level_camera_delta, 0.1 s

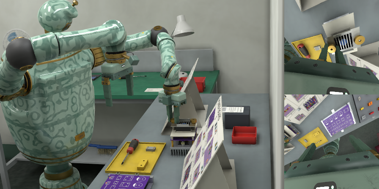R -107 409 1358, 0 100 0, -54 0 -84, 110. L 79 624 1689, 0 100 1, 73 1 -69, 23. Base. Camera 754, -2 29 96, 100 8 0

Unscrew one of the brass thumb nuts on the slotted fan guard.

R500500500 L499501500501485500477 B500500500
